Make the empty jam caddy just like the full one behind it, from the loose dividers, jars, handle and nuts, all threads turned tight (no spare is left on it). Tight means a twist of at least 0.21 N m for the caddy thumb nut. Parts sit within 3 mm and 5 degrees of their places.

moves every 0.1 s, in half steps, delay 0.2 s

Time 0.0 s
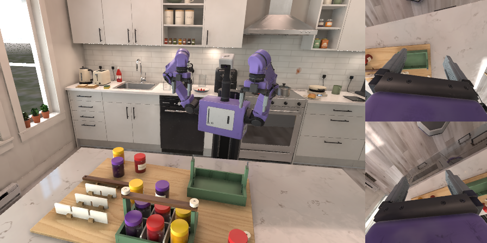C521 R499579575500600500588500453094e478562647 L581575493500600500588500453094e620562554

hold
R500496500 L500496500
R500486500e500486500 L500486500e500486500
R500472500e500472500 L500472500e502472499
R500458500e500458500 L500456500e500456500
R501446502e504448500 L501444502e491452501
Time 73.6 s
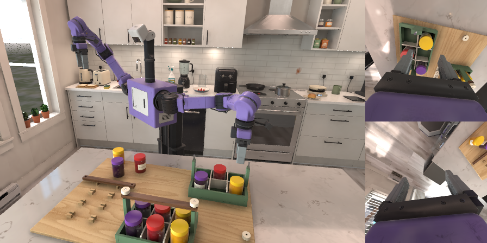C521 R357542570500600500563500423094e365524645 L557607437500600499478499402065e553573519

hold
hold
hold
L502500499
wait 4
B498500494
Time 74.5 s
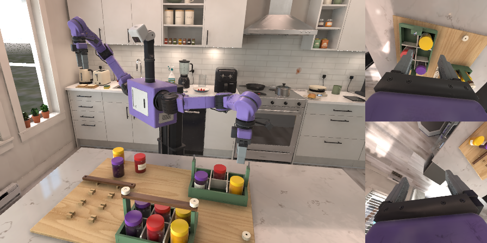C521 R357542570500600500563500423094e365524645 L557607437500600499478499402065e553573519

B496500484
B493500473
L497498502 B490500464
R500500504 B487500455
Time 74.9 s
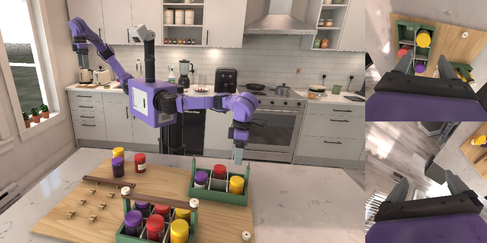C521 R357542576500600500560500420094e369524650 L551608433500600500473499404065e551573515

B485501447
B484501440
R501498502 L500500500 B482501434
B481501429
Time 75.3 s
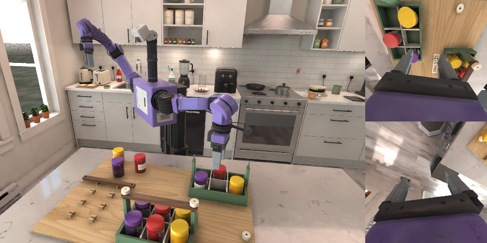C521 R360542597500600500546500411094e384524668 L527607424500600499458499409065e541573505

B480501425
R502500503 L500500500 B480501423
B480501423
B481501425
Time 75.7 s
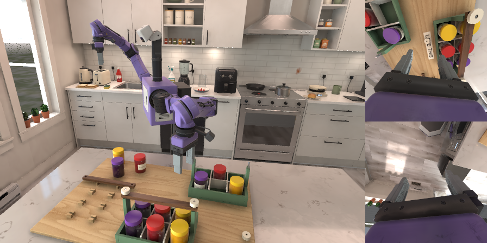C521 R369542625500600500524500403094e409524688 L493607418500600500438499421065e525573493

L500500500 B482501428
R499500498 B484501433
B485501439
B487501446
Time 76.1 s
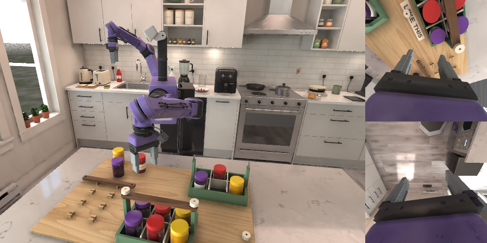C521 R385542648500600500502500400094e437525702 L460607419500600500423499437065e507573486

R499500498 L502500499 B489501455
B492501465
L502500499 B494501476
B497501487
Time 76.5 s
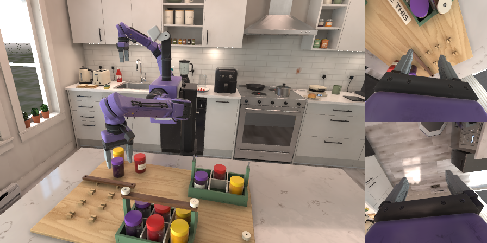C521 R396542661500600500489500401094e455524706 L440607424500600500415499448065e496573483

R496500498 L502500499 B496501499
B486500512
B471500529
R512496497 L512500497 B458499548
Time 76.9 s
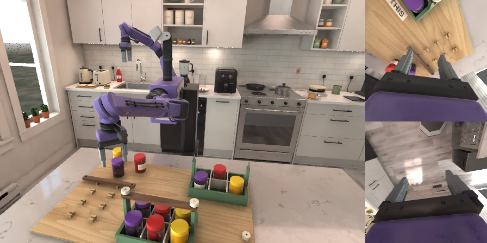C521 R398542661500600500487500401094e460524706 L439608424500600500414500449065e497573483

L523498496 B448497563
R518494494 B441496571
R505498497 L509500499 B438495572
B440495569
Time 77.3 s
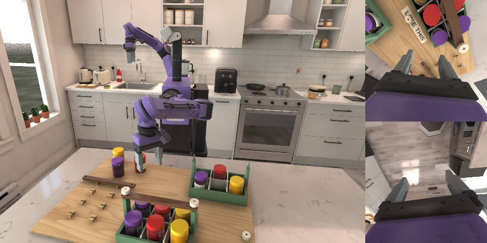C521 R414541646500600500501500400094e466524699 L488608417500600500422500437065e535573484

B446495562
B455496549
R495502503 L494498501 B468497534
R492502502 L490500499 B483498518
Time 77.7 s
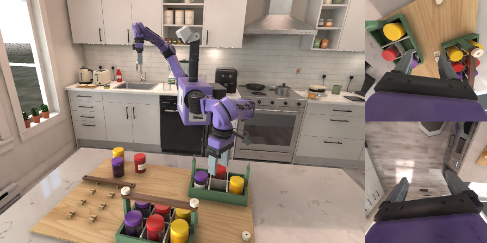C521 R431541631500600500518500402094e473524692 L544608418499600500434499425065e578573492

L486500499 B497498510
L481500499 B508498514
L488498500 B516498530
B523499548
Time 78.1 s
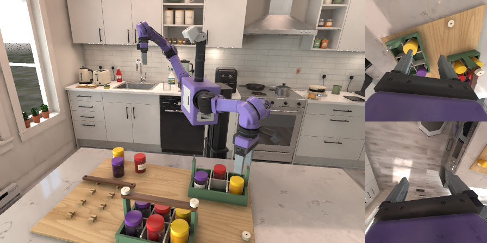C521 R433541627499600500523500403094e472524690 L555608420499600500438499422065e587573495

L506502499 B529500562
B534500571
L501502497 B536500575
R494502497 L497500499 B535501577
